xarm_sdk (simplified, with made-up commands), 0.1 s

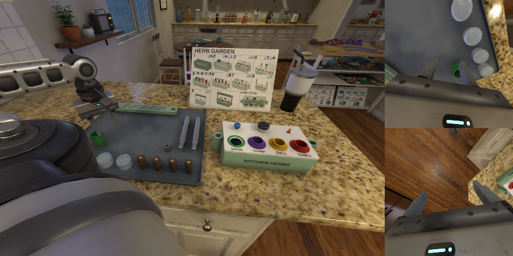R 380 -319 341, 0 0 -100, 0 100 0, 110. L 167 562 97, 0 -1 -100, -100 9 0, 52. Base. Head 46 40. Camera 99 61 439, 53 55 -64, 72 -69 0
right.set_servo_cartesian([379.7, -319.3, 340.6, 179.9, 0.2, -180.0])
right.set_gripper_position(850)
left.set_servo_cartesian([166.7, 561.6, 97.2, 179.9, -0.3, -95.3])
left.set_gripper_position(401)
base.move(0.0, 0.0, 0.0)
head.move(46.1, 40.0)

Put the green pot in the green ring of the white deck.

right.set_servo_cartesian([379.8, -319.5, 340.0, 179.9, 0.1, -180.0])
left.set_servo_cartesian([138.5, 596.5, 92.4, 179.7, -0.1, -95.4])
